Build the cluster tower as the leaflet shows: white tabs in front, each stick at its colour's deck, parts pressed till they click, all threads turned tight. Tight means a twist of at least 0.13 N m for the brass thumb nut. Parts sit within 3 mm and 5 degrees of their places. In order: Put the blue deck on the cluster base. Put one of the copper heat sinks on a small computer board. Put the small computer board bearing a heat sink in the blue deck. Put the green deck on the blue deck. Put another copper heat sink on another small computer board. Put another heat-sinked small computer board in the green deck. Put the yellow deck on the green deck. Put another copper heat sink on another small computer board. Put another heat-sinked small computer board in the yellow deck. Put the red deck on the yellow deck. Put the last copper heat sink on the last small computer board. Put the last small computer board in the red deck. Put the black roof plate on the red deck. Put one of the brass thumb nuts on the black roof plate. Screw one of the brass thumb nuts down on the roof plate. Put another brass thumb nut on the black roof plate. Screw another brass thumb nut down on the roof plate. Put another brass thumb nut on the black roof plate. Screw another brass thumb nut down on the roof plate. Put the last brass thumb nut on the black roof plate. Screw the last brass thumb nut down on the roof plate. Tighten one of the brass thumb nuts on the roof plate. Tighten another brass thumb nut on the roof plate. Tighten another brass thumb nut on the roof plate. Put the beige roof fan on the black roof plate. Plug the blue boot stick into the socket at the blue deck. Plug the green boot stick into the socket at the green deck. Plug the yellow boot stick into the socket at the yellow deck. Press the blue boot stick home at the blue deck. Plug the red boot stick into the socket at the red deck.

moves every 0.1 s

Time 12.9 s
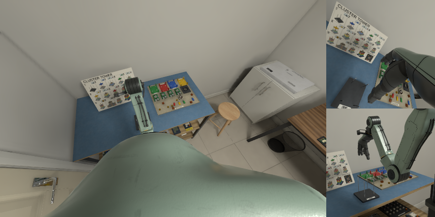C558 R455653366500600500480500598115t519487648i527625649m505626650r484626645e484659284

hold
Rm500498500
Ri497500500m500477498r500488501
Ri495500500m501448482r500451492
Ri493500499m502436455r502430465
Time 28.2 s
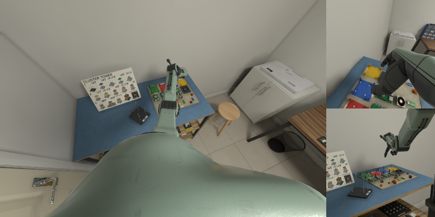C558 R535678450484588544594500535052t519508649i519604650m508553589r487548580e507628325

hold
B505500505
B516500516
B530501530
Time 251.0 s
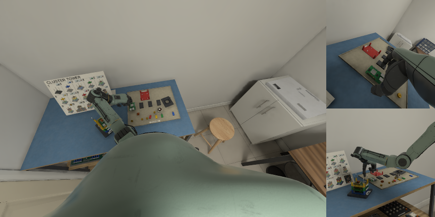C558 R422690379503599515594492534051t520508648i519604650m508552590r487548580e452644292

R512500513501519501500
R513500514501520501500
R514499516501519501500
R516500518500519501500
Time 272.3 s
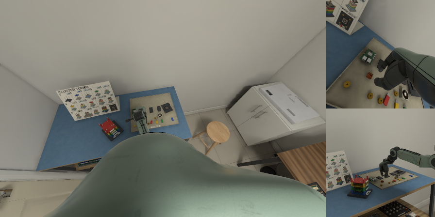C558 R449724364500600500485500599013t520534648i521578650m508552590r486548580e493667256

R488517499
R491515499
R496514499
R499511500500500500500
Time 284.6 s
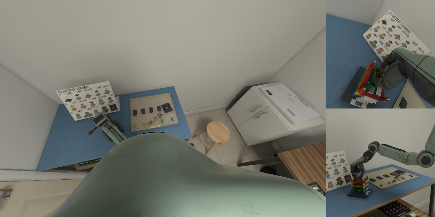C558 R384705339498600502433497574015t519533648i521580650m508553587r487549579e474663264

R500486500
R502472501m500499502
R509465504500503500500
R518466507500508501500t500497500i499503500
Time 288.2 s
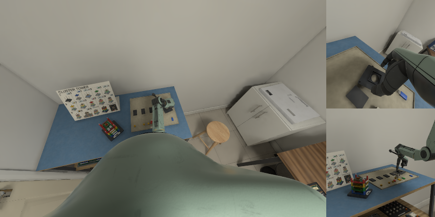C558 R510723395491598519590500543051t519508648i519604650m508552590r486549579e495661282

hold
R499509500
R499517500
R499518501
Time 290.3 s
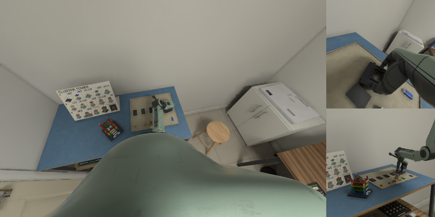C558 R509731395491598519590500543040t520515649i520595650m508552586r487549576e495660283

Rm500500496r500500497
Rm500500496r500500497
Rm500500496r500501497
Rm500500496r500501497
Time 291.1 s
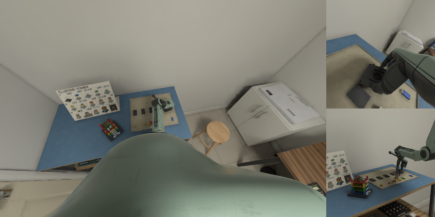C558 R509725395491598519590500543040t519515649i520595650m508553577r486550569e495661281

R477470488500498500500m500501499r500501499
R466474484500497500500
R458478481499496500500
R455479480499496500500
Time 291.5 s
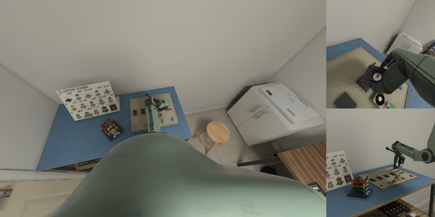C558 R495714388491598519588499547041t519515649i520595650m508554576r486551568e492663275

R455480479500496501500
R455480479500495501500
R455480478499495500500
R455479479499496500500
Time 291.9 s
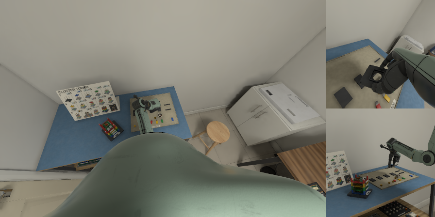C558 R476705379490598518585499553041t519515649i520595650m508554576r486551568e488664269

R455479480499496501500
R455479480499495501500
R455479479499495501500
R455479479499496500500
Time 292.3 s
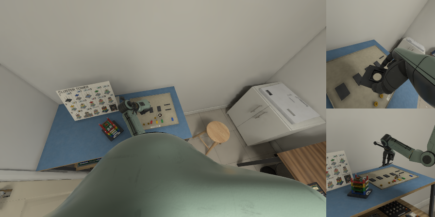C558 R456696369488598517581499558041t519515649i520595650m508554576r486551568e484664267

R455480479500496500500
R454482479500495501500
R453484479499495501500
R453487479499495501500
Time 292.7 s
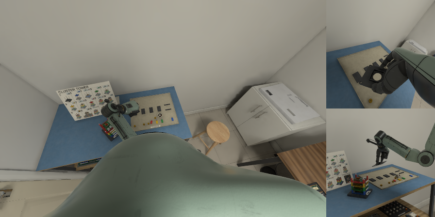C558 R436688360488598517578499563041t519515649i520595650m508554576r486551568e477663268

R452490478499495500500
R452495477499496500500
R451499477499496501500
R452504477499495501500
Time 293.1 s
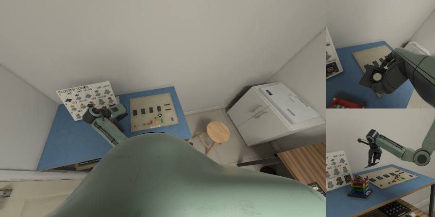C558 R415685350487598515573499568041t519515649i520595650m508554576r486551568e467660268

R453507477500495500500
R453510478500495501500
R455512479499496501500
R462511482499496501500
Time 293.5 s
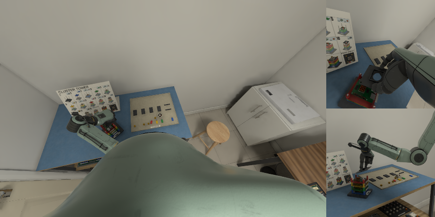C558 R395690340486598514569499573041t519515649i520595650m508554576r486551568e458657266

R471508486
R485504493500498501500
hold
hold
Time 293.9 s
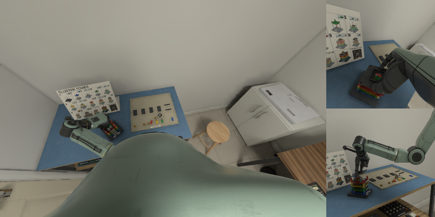C558 R387692336485598514567499575041t519515649i520595650m508554576r486551568e454656266

hold
hold
hold
hold
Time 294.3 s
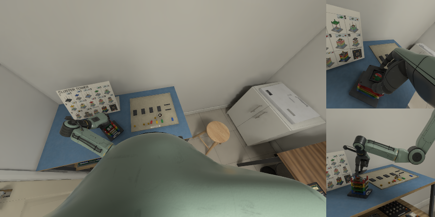C558 R387692336485598514566500575041t519515649i520595650m508554576r486551568e454656266

hold
hold
hold
R502504499505501504500
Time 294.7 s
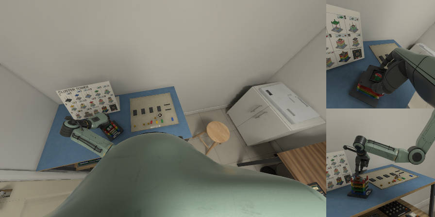C558 R387692336484598515567500575041t519515649i520595650m508554576r486551568e454656266

R504508499510501508500
R506510498512501510500
R506509498512501511500
R505510498512500511500
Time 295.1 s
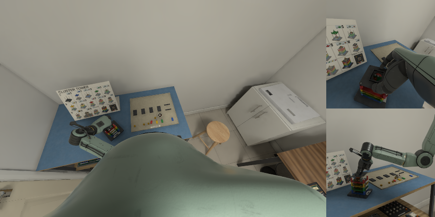C558 R389696336470590532568497573041t519515649i520595650m508554576r486551568e464661260

R504510499510500509500
R503509500506501505500
R501508501
R500510502
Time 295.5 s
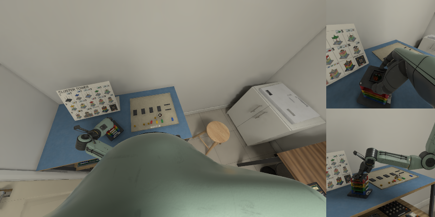C558 R389699336464585538568496573041t519514649i520594650m508554576r486551568e470663257

R500510501
R501507501
hold
R500506502
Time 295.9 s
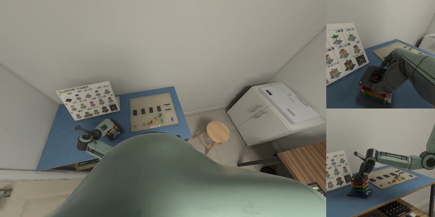C558 R389700337463585538568497573041t520514649i520594650m508554576r486551568e470664257

hold
R500505502
R500499502
R500492502
R500487501
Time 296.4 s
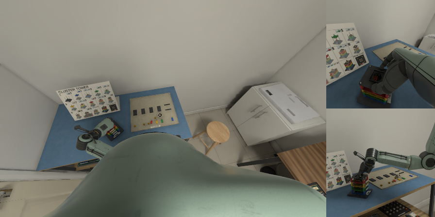C558 R389699336464585538568497573041t519513649i519594650m508554576r486551568e471663256

R500485501
R501490501
hold
hold
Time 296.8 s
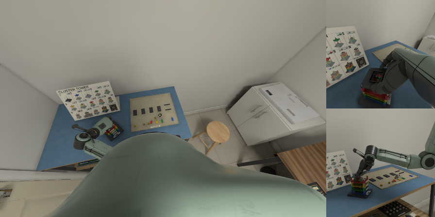C558 R389695337464585538568496573041t520513649i520593650m508554576r486551568e470663257

hold
hold
hold
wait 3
R502503501506501504500
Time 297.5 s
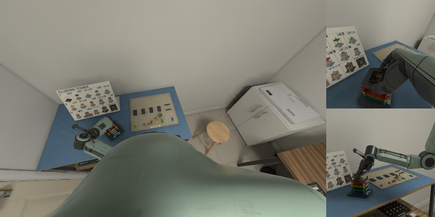C558 R389695337463584539569496573042t519513649i520593650m508554576r486551568e470663257

R503507501512502509500
R504509501513502511500
R503509502512502510500
R503509503508502506500
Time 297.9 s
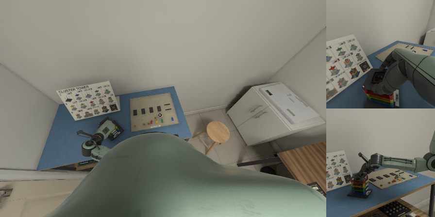C558 R389698337453570554571494570035t518514649i521582649m508554576r486551568e477665253

R503510503504501502500
hold
R503506504
hold
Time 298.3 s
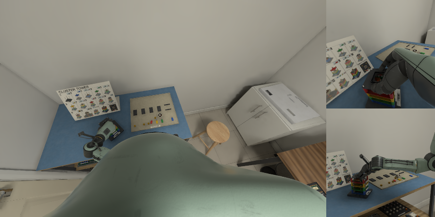C558 R389699337451568555571494570036t521513649i521582649m508554576r486551568e478666253

R500501502500500500500
hold
hold
hold
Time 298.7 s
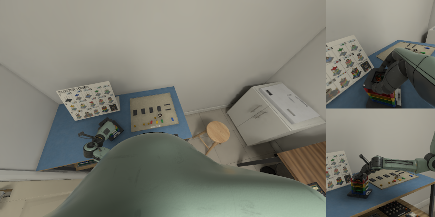C558 R389699336451568554570495571034t519515649i521582649m508554576r486551568e478666252

hold
hold
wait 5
Rt501513499i500500499m500500501
Rt501508499i499506500m500499505r500498505
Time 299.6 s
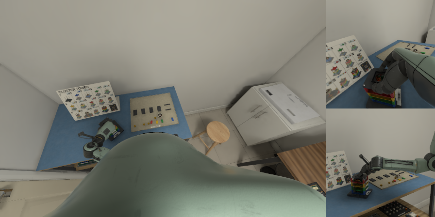C558 R389699337451568555570494571034t519515649i521582649m508554577r486551568e478666252

Rt501503500i499511501m500500507r500499506
Rt501501500i499512502m500498510r500497509
Rt501502500m500499509r500499508
Rt501504500i500503500
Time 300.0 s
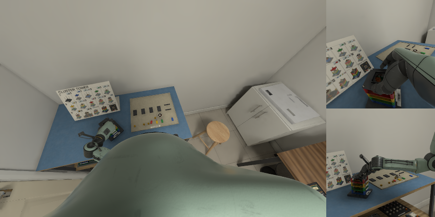C558 R389699337451568555571494571042t519513649i520595650m508552589r487548579e478666252

R501495501499500499500t501505500m500501502r500500502
R500488501498500497500t501506500
R500483502495501495500t500502500i500496500
R499483502491501492500i500492500
